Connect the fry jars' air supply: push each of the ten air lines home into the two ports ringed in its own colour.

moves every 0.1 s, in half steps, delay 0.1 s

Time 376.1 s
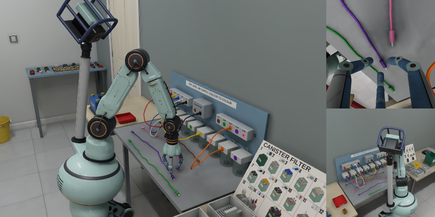C521 R513706556500600500577500436040t500472646i524514646m476514647e474566569

R500500500
hold
hold
R498502499500502500500t500504500i496498500m504498500
R496506498500504500500
R495508497500506500500t500504500i496498500m504498500
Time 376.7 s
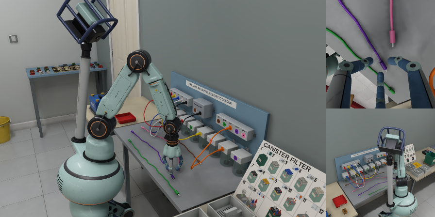C521 R513706556501600500576499435036t500474646i523513646m478513647e474567569

R495510497502508501500t500503499i495497498m505497498
R497510496502508501500t500515494i481489490m519489490
R499510497500508500500t500505499i494496498m507496498
R498510499500506500500t500511495i486492492m514492492
R498512499500504500500t500493503i510506505m490506505
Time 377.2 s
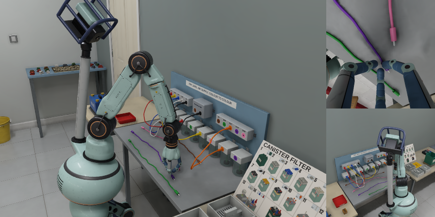C521 R512709555500600500571500430008t500485643i510506642m491505642e476568568

R498512499
R500512500500502500500t500491504
R500510500t500497502
R500510500m498501501
R500512500
